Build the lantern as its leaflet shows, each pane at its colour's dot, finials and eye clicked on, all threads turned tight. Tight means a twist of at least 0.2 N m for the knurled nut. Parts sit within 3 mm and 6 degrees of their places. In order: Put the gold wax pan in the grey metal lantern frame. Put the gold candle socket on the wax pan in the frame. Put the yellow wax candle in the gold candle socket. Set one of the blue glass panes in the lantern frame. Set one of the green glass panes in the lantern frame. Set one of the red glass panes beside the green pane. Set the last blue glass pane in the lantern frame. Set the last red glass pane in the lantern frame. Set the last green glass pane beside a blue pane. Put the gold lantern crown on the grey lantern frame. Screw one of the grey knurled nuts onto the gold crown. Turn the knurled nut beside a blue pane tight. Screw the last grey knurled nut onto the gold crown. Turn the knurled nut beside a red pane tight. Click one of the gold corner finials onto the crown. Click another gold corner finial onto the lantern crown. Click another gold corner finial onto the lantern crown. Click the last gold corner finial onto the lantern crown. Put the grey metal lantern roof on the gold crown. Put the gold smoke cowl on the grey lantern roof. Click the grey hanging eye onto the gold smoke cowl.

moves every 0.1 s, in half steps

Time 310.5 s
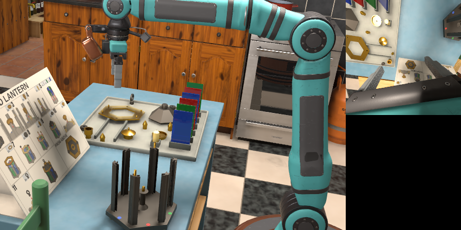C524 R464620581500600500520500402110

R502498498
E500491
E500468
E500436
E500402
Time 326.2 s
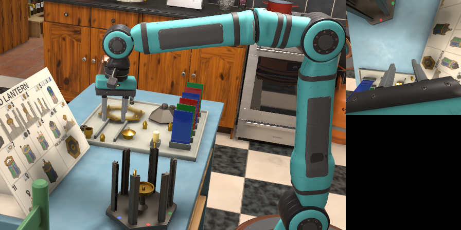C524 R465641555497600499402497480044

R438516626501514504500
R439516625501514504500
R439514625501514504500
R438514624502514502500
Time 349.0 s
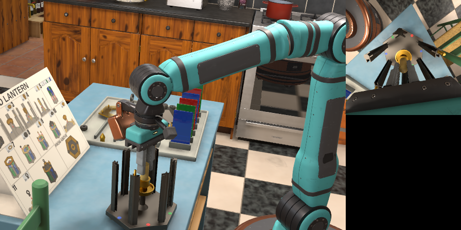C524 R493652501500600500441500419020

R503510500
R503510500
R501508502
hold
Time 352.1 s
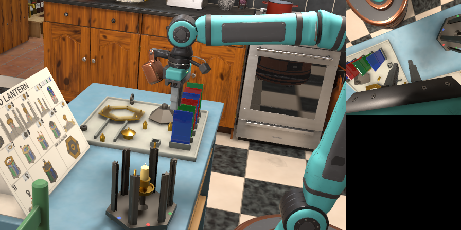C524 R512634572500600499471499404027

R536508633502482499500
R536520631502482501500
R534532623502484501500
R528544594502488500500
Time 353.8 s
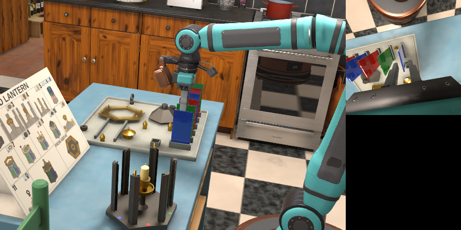C524 R519646599500600500483500401027

hold
hold
R502506498
R502514498
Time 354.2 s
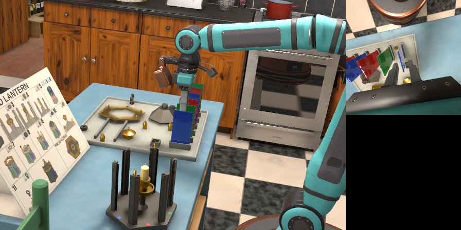C524 R519647599500600500483500401027

R502528498
R504538499
R504544499
R502542500
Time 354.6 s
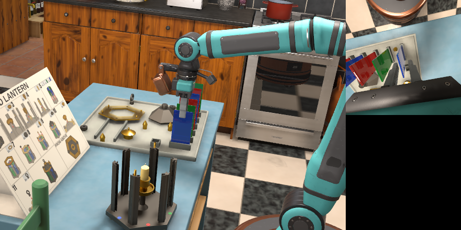C524 R519653599500600500483500401027

R502536500
R502526500
R502516500
hold
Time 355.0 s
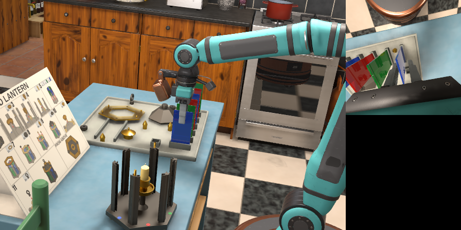C524 R519658599500600500483500401027

hold
R502500500
R502500500500498500473
hold
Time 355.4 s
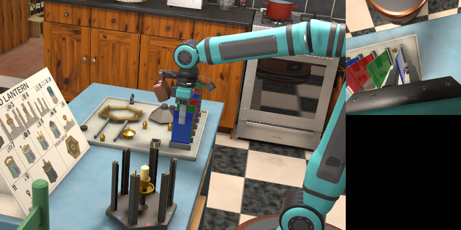C524 R519658599500600500484500401012

R502498500
hold
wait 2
R502478500
R502456500
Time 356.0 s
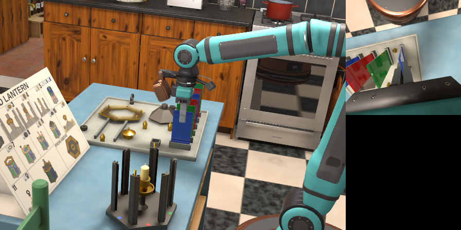C524 R519657599500600500484500401004

R502426498
R501406492500502500500
R497394468500508500500
R492392439500514500500
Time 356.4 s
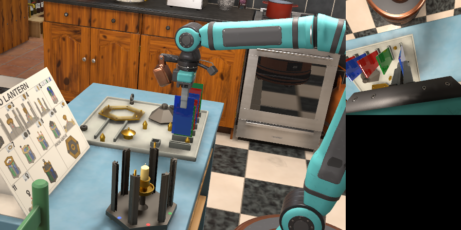C524 R519642596500600500481500402004

R488404407500518500500
R483420387500522500500
R482434375498526500500
R480442371498526501500
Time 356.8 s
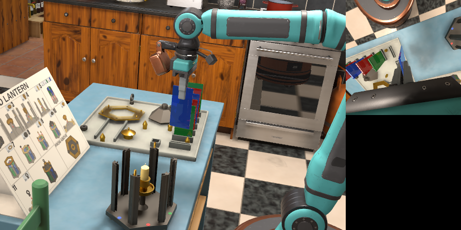C524 R516629578500600501469501405004

R481446368498528501500
R481448367498528501500
R481446365498528501500
R480446367498526501500
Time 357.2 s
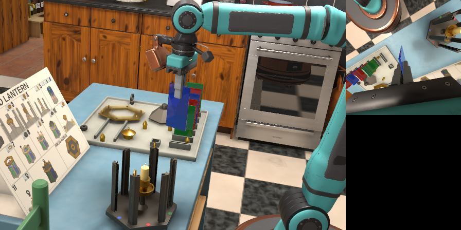C524 R512620556500600501454501411004

R480446365497526499500
R480448366497528499500
R481448365497528499500
R480452365497528499500
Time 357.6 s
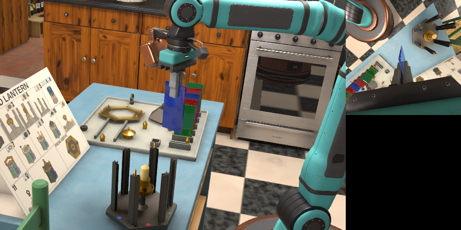C524 R508611533500600500441500420004

R480464365499528498500
R480484372499526498500
R487514407500518500500
R494538446499510501500
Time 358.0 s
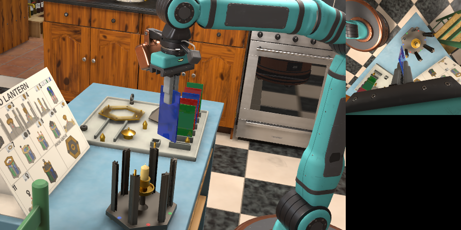C524 R505609514500600501430501428004

R500546480
R500538494
R500524500
R501512501
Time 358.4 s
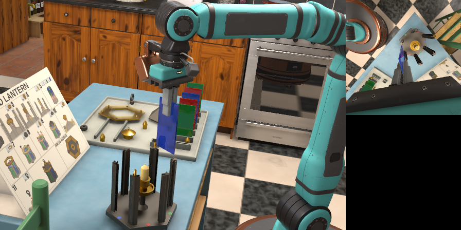C524 R505615513500600500430500429004

R501504501
hold
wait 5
R503498503
hold
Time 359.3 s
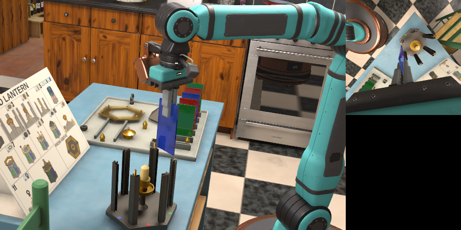C524 R505616513500600500430500429004

hold
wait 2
R500502500
R500504500
R501508499
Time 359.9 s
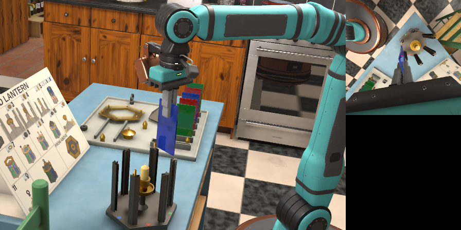C524 R505617513500600500430500429004

R503508500
R503508500
R501506501
R501506501
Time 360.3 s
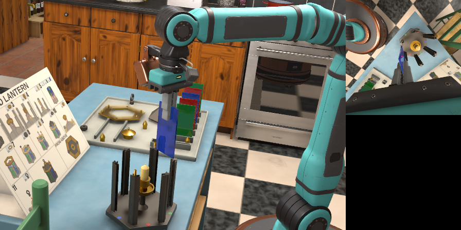C524 R505619513500600500430500429004

R501506501
hold
hold
hold
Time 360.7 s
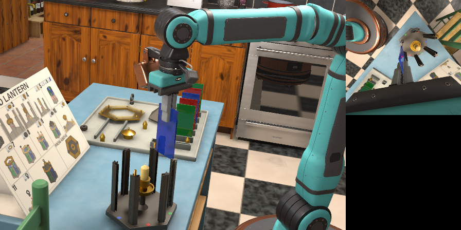C524 R505620513500600500430500429004

R503518500
R503540500
R501568501
R501588501
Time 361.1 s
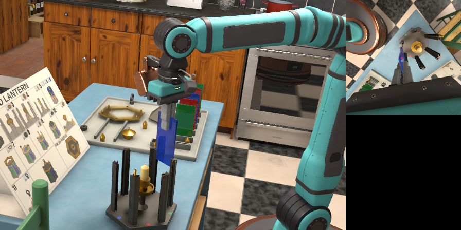C524 R505627513500600500430500429004

R501606501
R503616500
R503604500
R503582500
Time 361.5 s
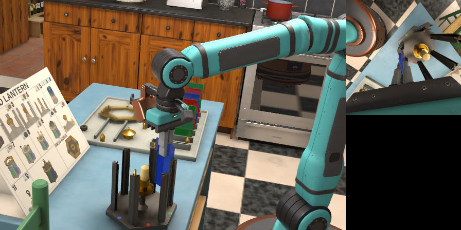C524 R505646513500600500430500429004

R501556501
R501536501
R501522501
R501510501
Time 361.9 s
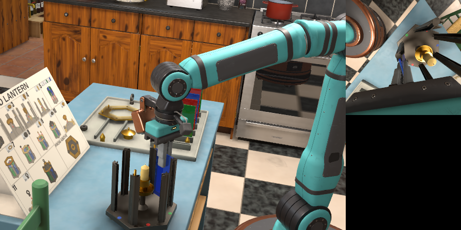C524 R505653513500600500430500429004

hold
hold
hold
R503498500500500500511
hold
